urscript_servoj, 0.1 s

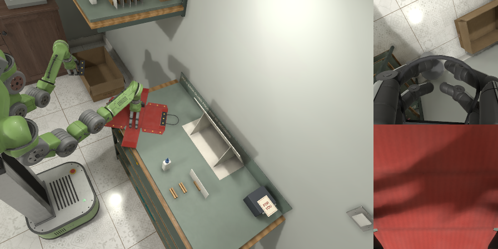R joints -22 45 29 22 39 -118 7, 635 28 812, 1 0 -100, 57 82 0, 126, tips 19 -100 127, 18 104 128, -18 104 128, -18 -102 128. L joints 39 -22 76 71 51 -139 -101, 413 484 879, 19 22 -96, 39 88 27, 14, tips 18 19 145, 18 -11 143, -18 -10 140, -18 14 141. Torso joints 614. Base. Camera 247 -851 2108, 41 42 -81, 84 -52 15
servoj([-0.3851, 0.7799, 0.5057, 0.3914, 0.6892, -2.0569, 0.1156]) # right
rq_move(0) # right
set_thumb([0.019, -0.100, 0.127]) # right
set_index([0.018, 0.104, 0.128]) # right
set_middle([-0.018, 0.104, 0.128]) # right
set_ring([-0.018, -0.102, 0.128]) # right
servoj([0.6818, -0.3769, 1.3259, 1.2345, 0.8819, -2.4311, -1.7713]) # left
rq_move(226) # left
set_thumb([0.018, 0.019, 0.145]) # left
set_index([0.018, -0.011, 0.143]) # left
set_middle([-0.018, -0.010, 0.140]) # left
set_ring([-0.018, 0.014, 0.141]) # left
set_torso([0.614])
set_base([0.000, 0.000, 0.0000])

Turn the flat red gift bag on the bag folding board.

servoj([-0.3754, 0.7447, 0.5063, 0.4345, 0.7066, -2.0730, -0.1022]) # right
set_thumb([0.018, -0.100, 0.127]) # right
set_index([0.018, 0.102, 0.129]) # right
set_middle([-0.018, 0.101, 0.130]) # right
set_ring([-0.018, -0.101, 0.129]) # right
servoj([0.6793, -0.3733, 1.3260, 1.2306, 0.8809, -2.4320, -1.7690]) # left
rq_move(232) # left
set_thumb([0.018, 0.019, 0.144]) # left
set_index([0.018, -0.009, 0.143]) # left
set_middle([-0.018, -0.004, 0.139]) # left
set_ring([-0.018, 0.004, 0.139]) # left
set_base([0.000, 0.000, 0.0001])
